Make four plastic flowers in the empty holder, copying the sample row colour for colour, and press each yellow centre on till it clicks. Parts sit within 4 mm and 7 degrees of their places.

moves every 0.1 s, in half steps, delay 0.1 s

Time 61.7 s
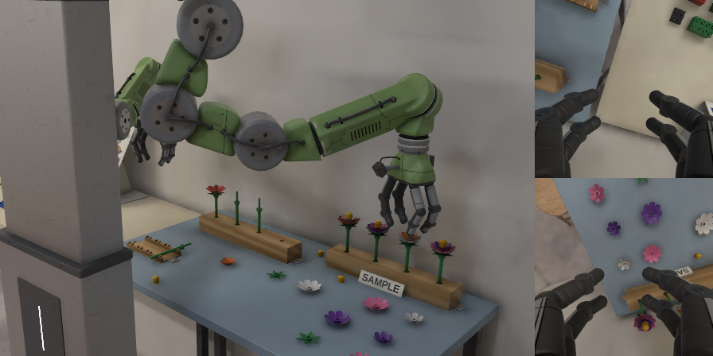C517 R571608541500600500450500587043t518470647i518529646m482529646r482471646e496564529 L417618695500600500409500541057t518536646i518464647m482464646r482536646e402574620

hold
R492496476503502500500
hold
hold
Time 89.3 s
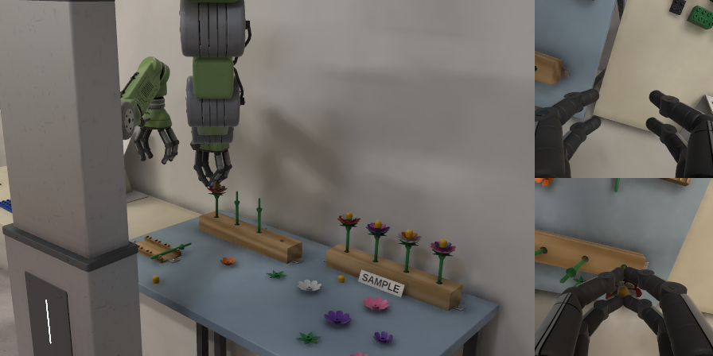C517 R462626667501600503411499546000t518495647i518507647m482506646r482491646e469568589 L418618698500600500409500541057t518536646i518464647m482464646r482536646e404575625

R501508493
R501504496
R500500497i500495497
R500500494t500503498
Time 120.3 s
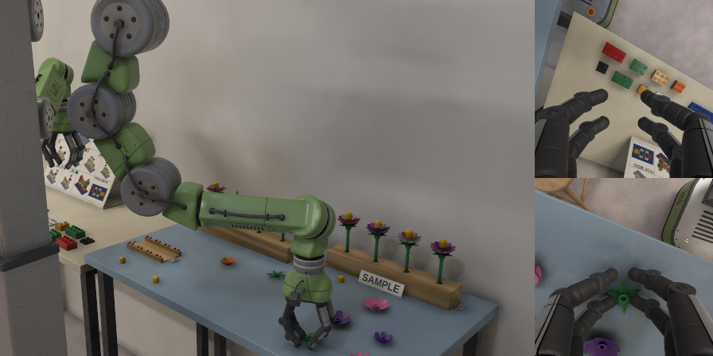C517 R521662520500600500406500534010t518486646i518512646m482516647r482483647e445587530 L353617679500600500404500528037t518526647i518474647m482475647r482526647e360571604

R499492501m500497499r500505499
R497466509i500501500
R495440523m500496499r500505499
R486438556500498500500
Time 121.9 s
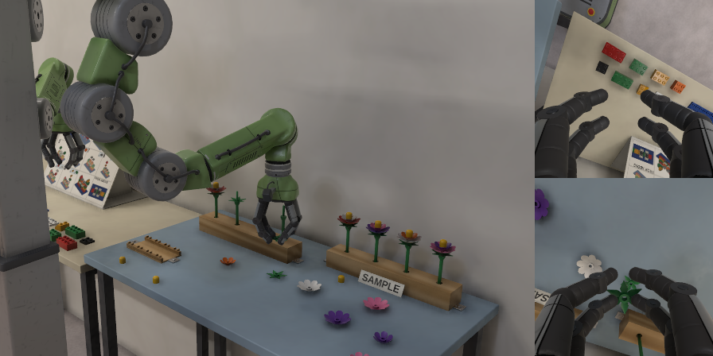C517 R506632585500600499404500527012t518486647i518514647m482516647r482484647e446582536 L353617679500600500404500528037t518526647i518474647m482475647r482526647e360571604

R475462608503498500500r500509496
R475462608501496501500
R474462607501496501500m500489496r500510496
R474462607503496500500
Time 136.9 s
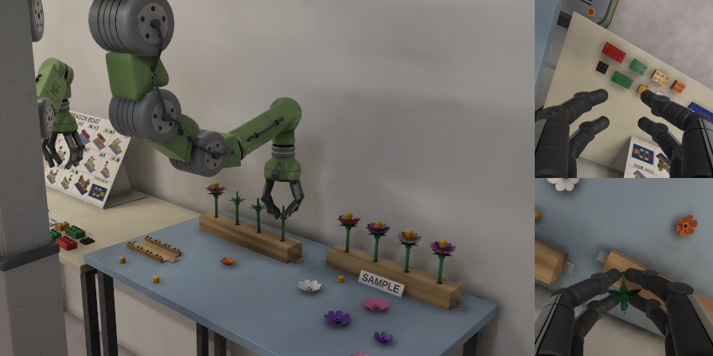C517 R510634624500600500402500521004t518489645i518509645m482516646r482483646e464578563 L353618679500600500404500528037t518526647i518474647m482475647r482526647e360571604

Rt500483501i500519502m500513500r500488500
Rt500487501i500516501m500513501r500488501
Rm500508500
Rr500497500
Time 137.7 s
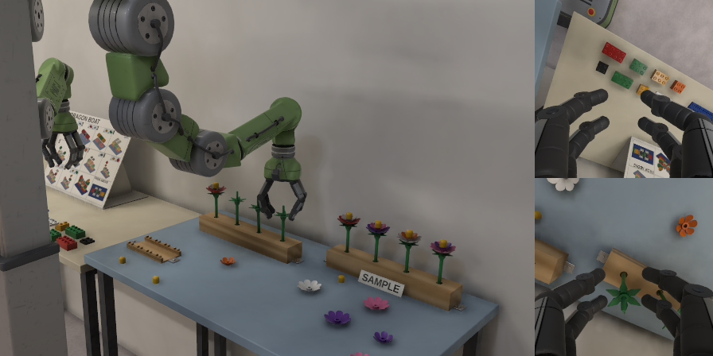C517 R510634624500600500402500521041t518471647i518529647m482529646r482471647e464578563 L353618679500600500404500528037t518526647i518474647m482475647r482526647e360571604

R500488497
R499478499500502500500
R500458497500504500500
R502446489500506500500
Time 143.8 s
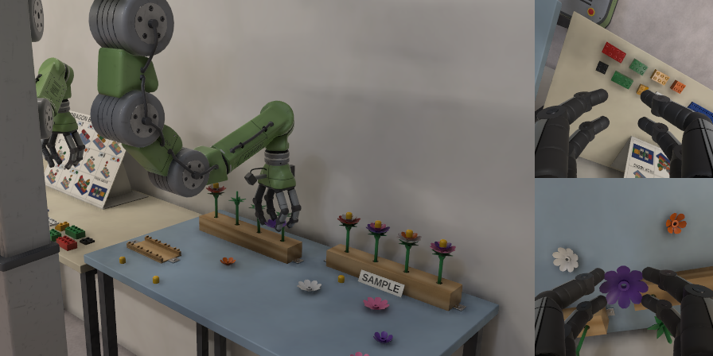C517 R504631610501600499436501577042t518471646i518529646m482529646r482471646e456584552 L353618679500600500404500528037t518526647i518474647m482475647r482526647e360571604

R451468593501492501500
R451468593501492501500
R451466593501492501500
R451466593501492501500
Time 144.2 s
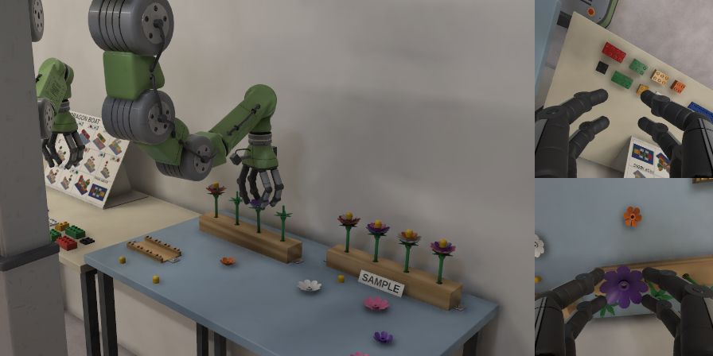C517 R494626628501600499432501573042t518471646i518529646m482529646r482471646e457581561 L353618679500600500404500528037t518526647i518474647m482475647r482526647e360571604

R451466593501492501500
R451468593503494500500
R451470593503494500500
R460488575501494501500
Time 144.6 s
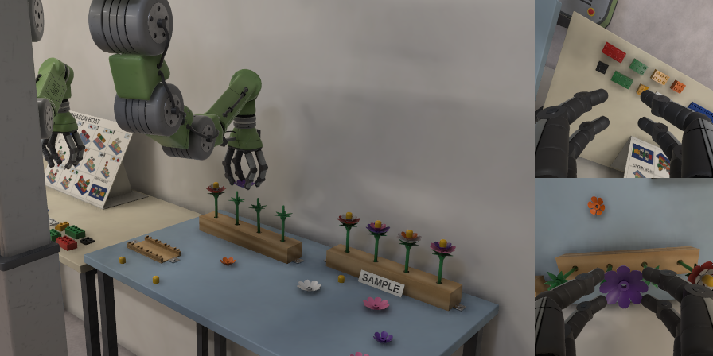C517 R484619648500600499428501570042t518471646i518529646m482529646r482471646e457574576 L353618679500600500404500528037t518526647i518474647m482475647r482526647e360571604

R476512543501494501500
R491524516
hold
R501502496503500500500
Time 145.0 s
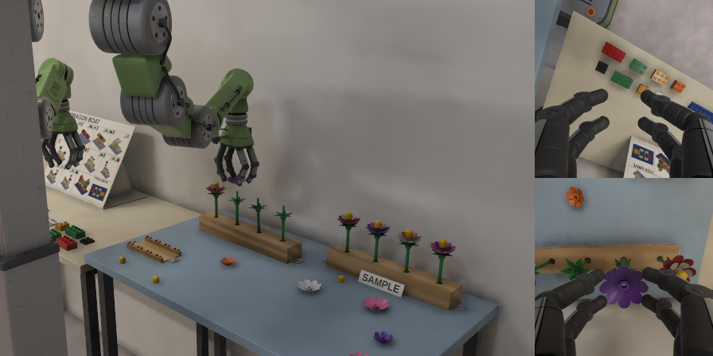C517 R479621657500600499426501567042t518471646i518529646m482529646r482471646e456569584 L353618679500600500404500528037t518526647i518474647m482475647r482526647e360571604

hold
hold
hold
R501514499
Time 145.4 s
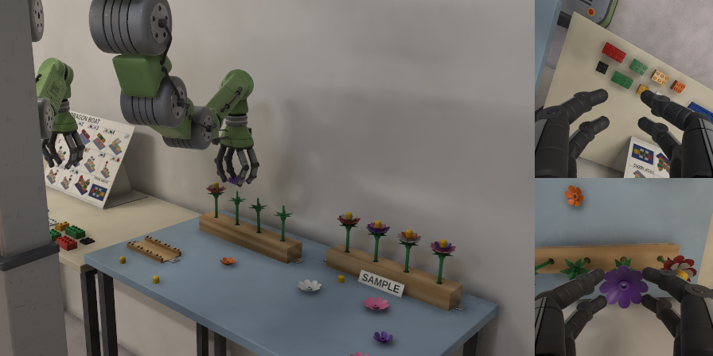C517 R479621657500600500426500567042t518471646i518529646m482529646r482471646e456570584 L353618679500600500404500528037t518526647i518474647m482475647r482526647e360571604

R503526497500498500500
R501528496
R501524496
R501530496
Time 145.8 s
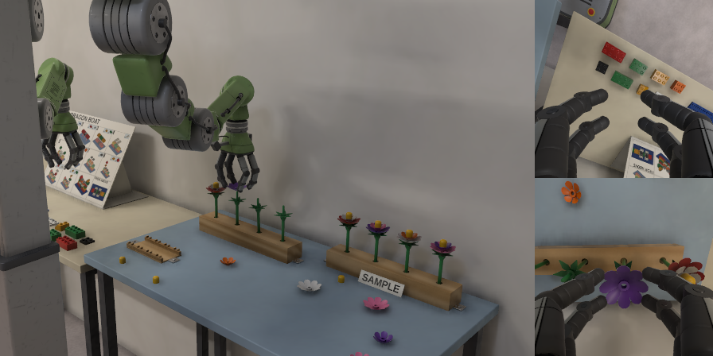C517 R480626657500600500425500567042t518471646i518529646m482529646r482471646e456571584 L353618679500600500404500528037t518526647i518474647m482475647r482526647e360571604

R500534497
R500524497
hold
hold
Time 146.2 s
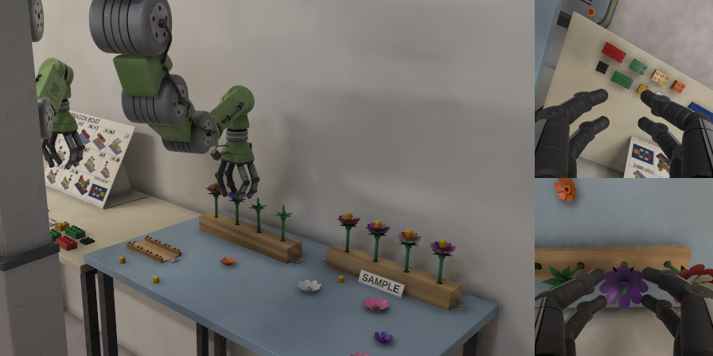C517 R480632657500600499426500567042t518471646i518529646m482529646r482471646e456572583 L353618679500600500404500528037t518526647i518474647m482475647r482526647e360571604

hold
hold
hold
R501498496
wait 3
Rt500501500i500498500m500499500r500502500
Rt500499500i500499500m500499500r500501500
Ri500501500m500501500r500499500
R500498497t500498500i500502500m500502500r500498500
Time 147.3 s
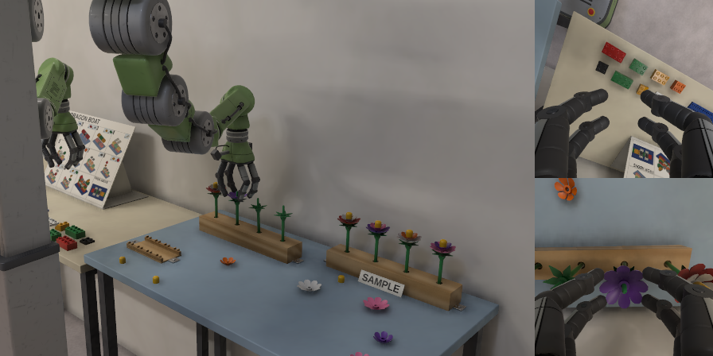C517 R480632657500600500426500567043t518470647i518529646m482529646r482471646e456572583 L353618679500600500404500528037t518526647i518474647m482475647r482526647e360571604

Rt500498500i500503500m500503500r500497500
Rt500497500i500503500m500503500r500497500
Rt500495500i500505500m500505500r500495500
Ri500505500m500505500
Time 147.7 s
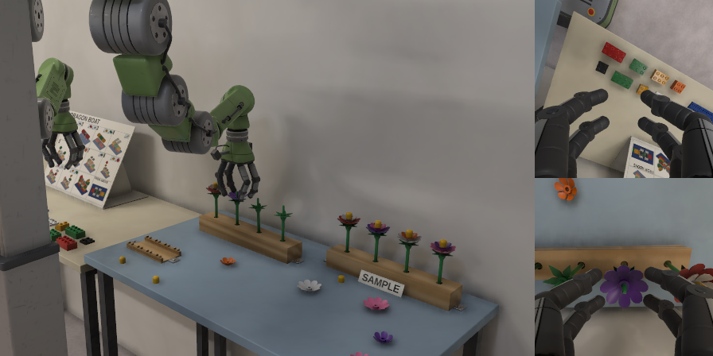C517 R480632657500600500426500567048t518468647i518532646m482532646r482468646e456572583 L353618679500600500404500528037t518526647i518474647m482475647r482526647e360571604

Rt500497500
Rr500498500
R500496497t500499500
R500492497
R500476497
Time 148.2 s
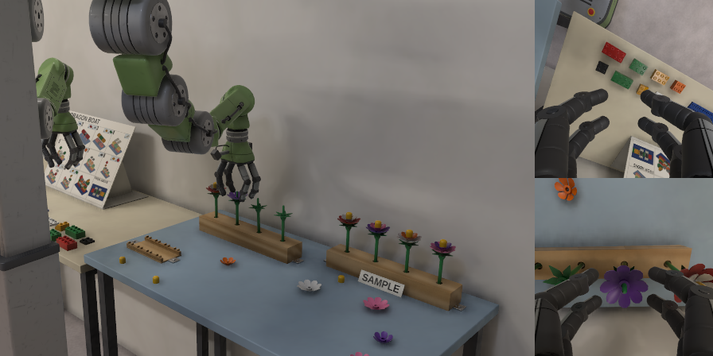C517 R480631657500600500426500567056t518464647i518536646m482536646r482464646e456572583 L353618679500600500404500528037t518526647i518474647m482475647r482526647e360571604

R501454496
R507434484
R519426465500498500500
R534444441
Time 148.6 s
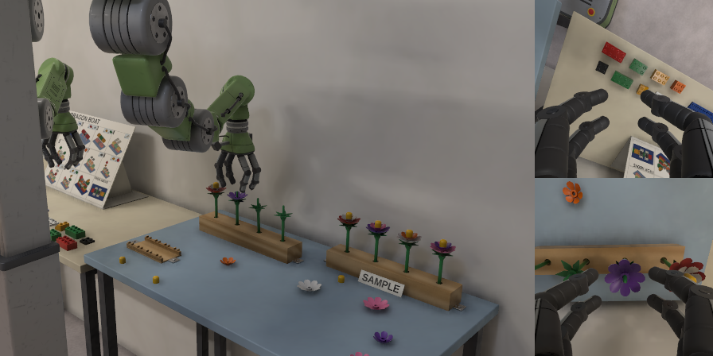C517 R480623656500600500426500567057t518464647i518536646m482536646r482464646e456571583 L353618679500600500404500528037t518526647i518474647m482475647r482526647e360571604

R546482422500496500500
R551516411
R554532408497496500500
R554536411
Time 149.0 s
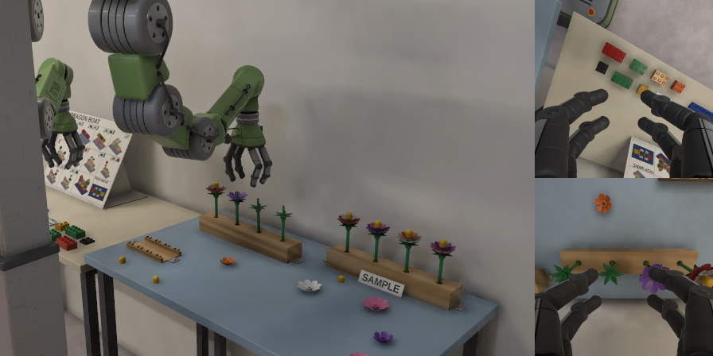C517 R490619639500600501424500565057t518464647i518536646m482536646r482464646e458576570 L353618679500600500404500528037t518526647i518474647m482475647r482526647e360571604

R552538412
R550538412500498500500
R550536412500496500500
R551536411499496499500
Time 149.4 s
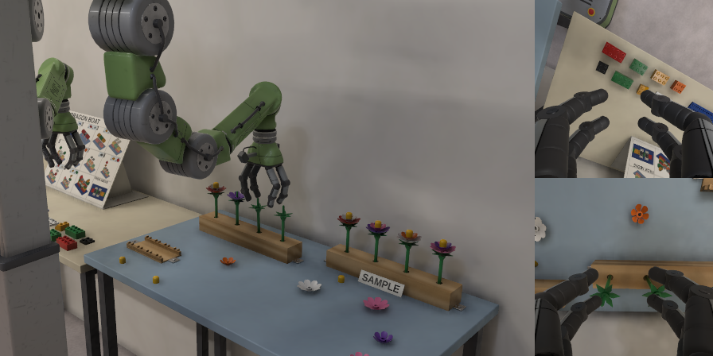C517 R500626624500600500423500564057t518464647i518536646m482536646r482464646e459580560 L353618679500600500404500528037t518526647i518474647m482475647r482526647e360571604

R551536411499496499500
R551538411
R551536414500498500500
R550536412499498499500
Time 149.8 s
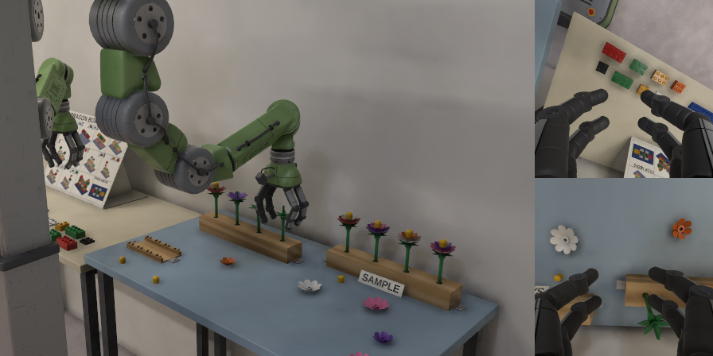C517 R511633605500600500421500562057t518464647i518536646m482536646r482464646e458584550 L353617679500600500404500528037t518526647i518474647m482475647r482526647e360571604

R550536412499496499500
R550538415
R546542419499498499500
R535544437499498499500
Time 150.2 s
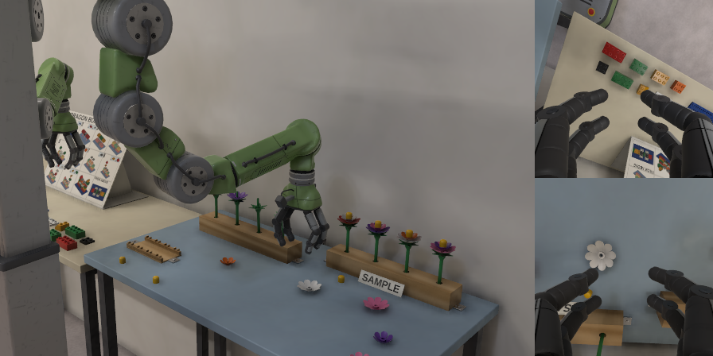C517 R521641587500600500420500560057t518464647i518536646m482536646r482464646e458587544 L353617679500600500404500528037t518526647i518474647m482475647r482526647e360571604

R519542465
R508530486
R501514496
hold
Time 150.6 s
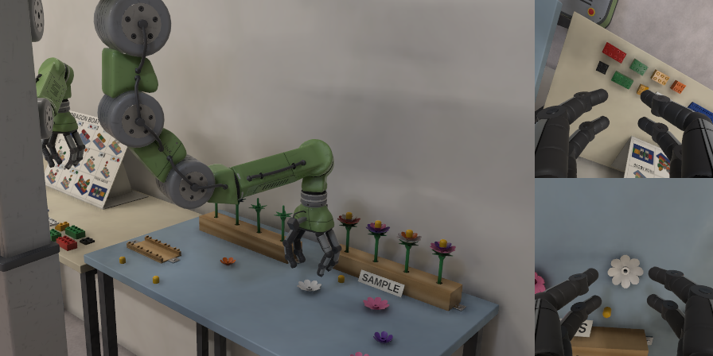C517 R527650579500600500419500559057t518464647i518536646m482536646r482464646e459588542 L353617679500600500404500528037t518526647i518474647m482475647r482526647e360571604

hold
hold
hold
hold
R499500501
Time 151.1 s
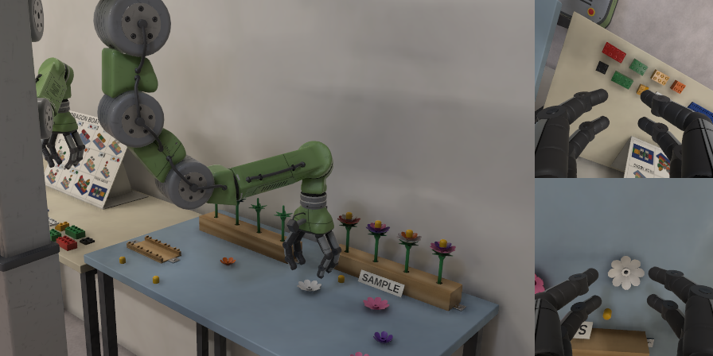C517 R526650579500600499419500559057t518464647i518536646m482536646r482464646e459588542 L353617679500600500404500528037t518526647i518474647m482475647r482526647e360571604

hold
hold
hold
R496518499
R496536499
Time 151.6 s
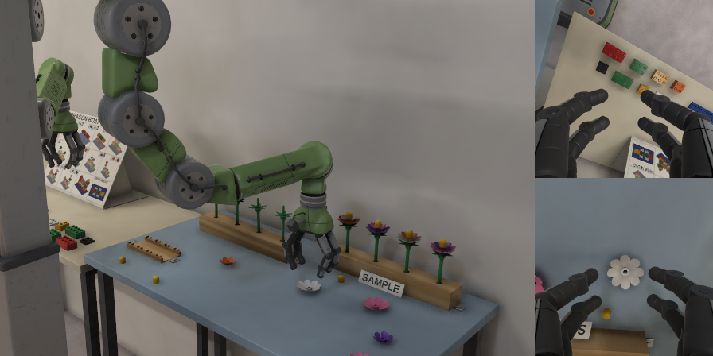C517 R526651579500600499419500559057t518464647i518536646m482536646r482464646e459588542 L353617679500600500404500528037t518526647i518474647m482475647r482526647e360571604

R497542500
R499536501
R497530500
R499524499
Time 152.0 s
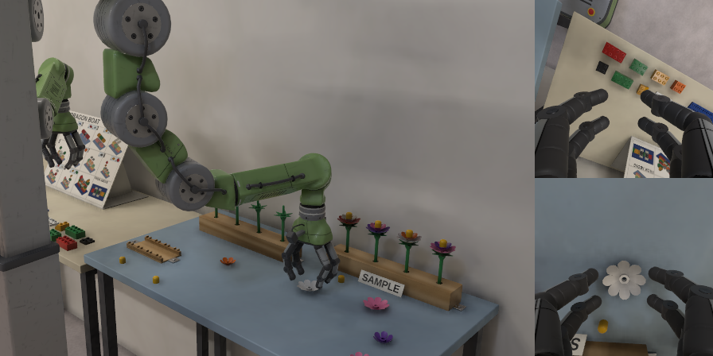C517 R526659579500600499419500559057t518464647i518536646m482536646r482464646e459589542 L353617679500600500404500528037t518526647i518474647m482475647r482526647e360571604

R499514499
hold
hold
Rt500503500i500497500m500497500r500503500
Rt500505500i500495500m500495500r500505500
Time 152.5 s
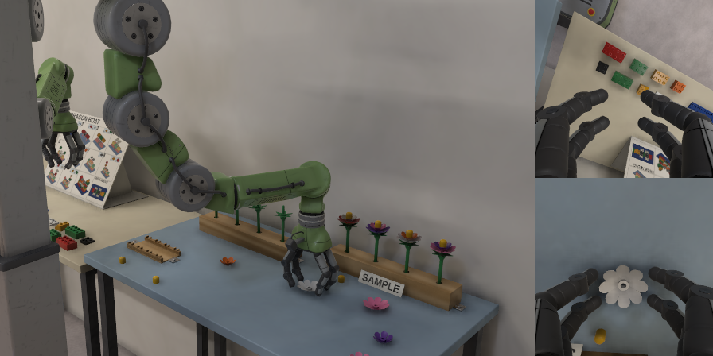C517 R526662579500600499419500559057t518464647i518536646m482536646r482464646e459590542 L353617679500600500404500528037t518526647i518474647m482475647r482526647e360571604

Rt500505500
Rt500505500i500495500m500495500r500505500
Rt500505500i500495500m500495500r500505500
Rt500501500i500499500m500499500r500501500
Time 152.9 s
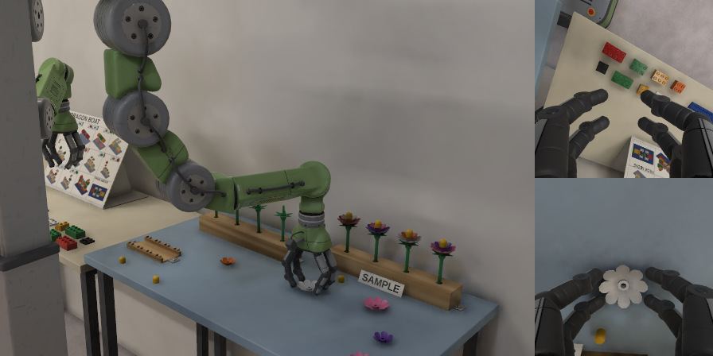C517 R526662579500600499419500559045t518470647i518531647m482531646r482469647e459590542 L353617679500600500404500528037t518526647i518474647m482475647r482526647e360571604

Rt500503499i500495499m500496499r500505499
Rr500504499
R499494499t500503499m500496499
R496468504
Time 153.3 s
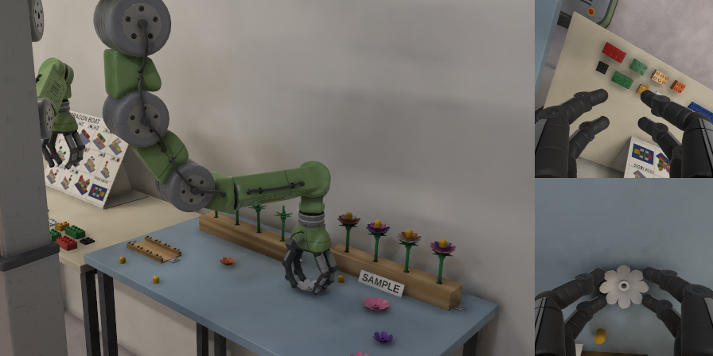C517 R526662579500600499419500559042t518471646i518529646m482529646r482471646e459590542 L353617679500600500404500528037t518526647i518474647m482475647r482526647e360571604

R491438516501502501500m500496500
R479426540
R467430565500504500500
R461434579500504500500
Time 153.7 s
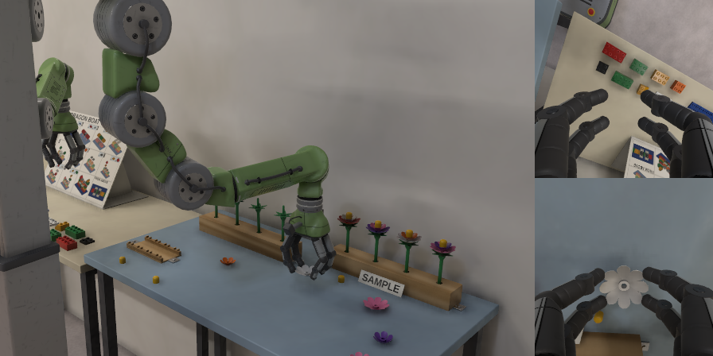C517 R524652583500600500420500560042t518471646i518529646m482529646r482471646e458589543 L353617679500600500404500528037t518526647i518474647m482475647r482526647e360571604

R459436585500504500500
R459438585
R457440583501504501500
R459438582501504501500
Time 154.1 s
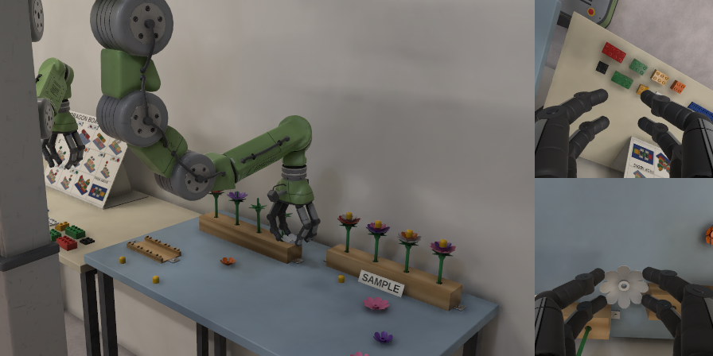C517 R515638601501600500422501562042t518471646i518529646m482529647r482471646e459586549 L353618679500600500404500528037t518526647i518474647m482475647r482526647e360571604

R459438582501504501500
R460438583
R459440582499504501500
R459438582
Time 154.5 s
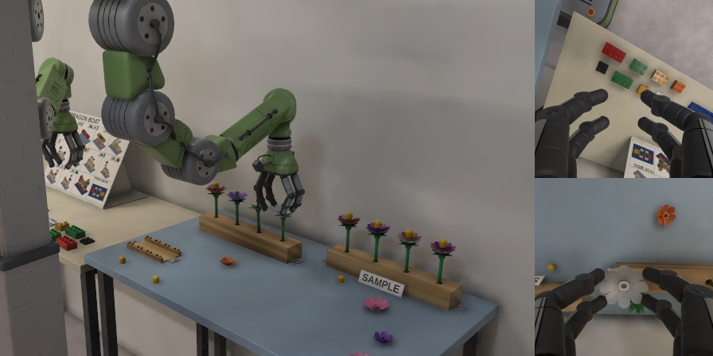C517 R506624621501600500423501564042t518471646i518529646m482529647r482471646e461579562 L353617679500600500404500528037t518526647i518474647m482475647r482526647e360571604

R459442582501504501500
R461468579
R464498570501504501500
R476524546
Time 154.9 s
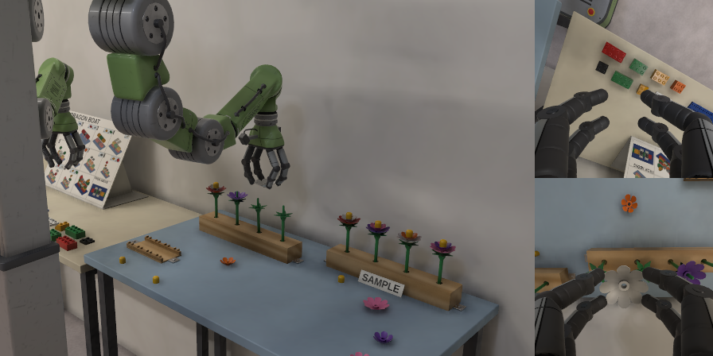C517 R498615636500600500425500566042t518471646i518529646m482529647r482471646e462573571 L353618679500600500404500528037t518526647i518474647m482475647r482526647e360571604

R489536517
R499528499
hold
R501500496
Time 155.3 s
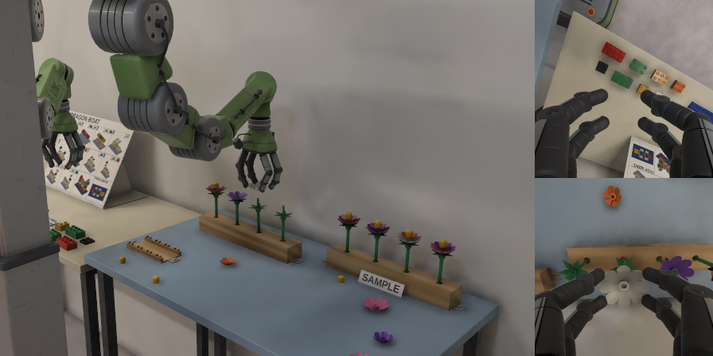C517 R495621643500600499426500567042t518471646i518529646m482529647r482471646e461574575 L353618679500600500404500528037t518526647i518474647m482475647r482526647e360571604

hold
R500500497
R497506497
R497514497
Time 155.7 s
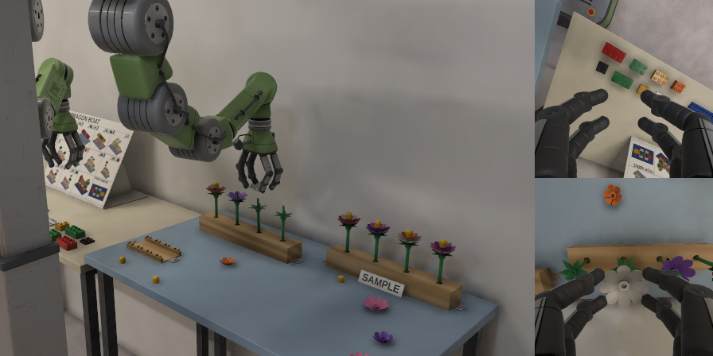C517 R495621642500600500426500567042t518471646i518529646m482529647r482471646e461574575 L353618679500600500404500528037t518526647i518474647m482475647r482526647e360571604

R496518496
R497516497501498499500
R497518497
R500520497
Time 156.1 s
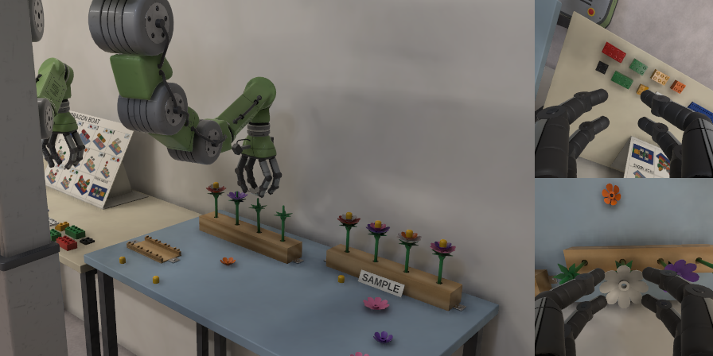C517 R494625642500600500426500567042t518471646i518529646m482529647r482471646e461576574 L353618679500600500404500528037t518526647i518474647m482475647r482526647e360571604

R503520497
R503520497
R506520497
R506518497
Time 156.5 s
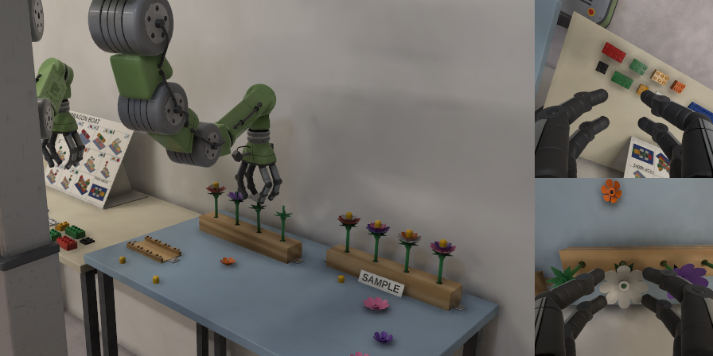C517 R495629642500600500425500566042t518471646i518529646m482529647r482471646e460577574 L353618679500600500404500528037t518526647i518474647m482475647r482526647e360571604

hold
R501502499
R500500497
hold
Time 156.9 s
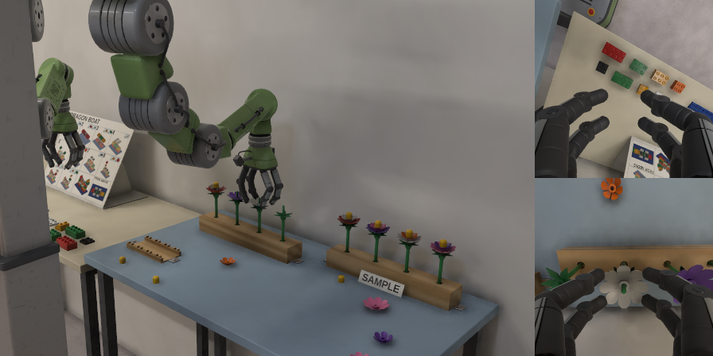C517 R495632642500600500425500566042t518471646i518529646m482529647r482471646e461577573 L353618679500600500404500528037t518526647i518474647m482475647r482526647e360571604

hold
hold
hold
R501498496
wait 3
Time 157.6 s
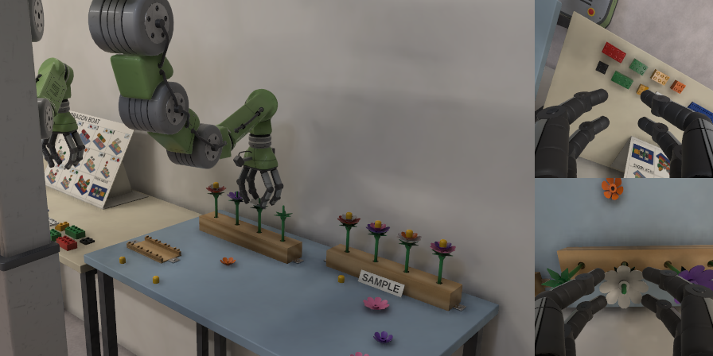C517 R496632642500600500425500566043t518471646i518529646m482529647r482471646e461577573 L353618679500600500404500528037t518526647i518474647m482475647r482526647e360571604

Rt500501500i500498500m500498500r500502500
Rt500499500i500499500m500499500r500501500
Ri500501500m500501500r500499500
Rt500498500i500502500m500502500r500498500
Rt500498500i500503500m500503500r500497500
Rt500497500i500503500m500503500r500497500
Rt500495500i500505500m500506500r500495500
hold
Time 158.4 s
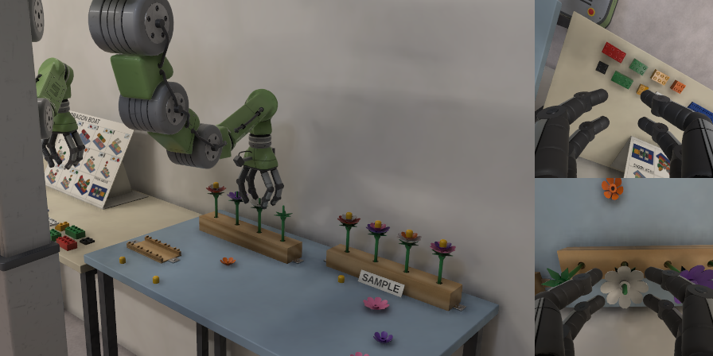C517 R496632642500600500425500566048t518468646i518532646m482532647r482468646e461577573 L353618679500600500404500528037t518526647i518474647m482475647r482526647e360571604

Rt500497500
Ri500502500r500498500
R500496497
R500492497
R500476497t500499500
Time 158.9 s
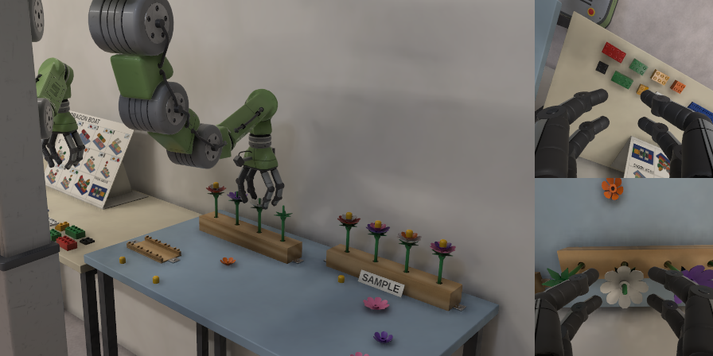C517 R495631642500600500425500566056t518464646i518536646m482536647r482464646e461577573 L353618679500600500404500528037t518526647i518474647m482475647r482526647e360571604

R500452497500502500500
R508432486500506500500
R524424465500508500500
R542442444499510501500
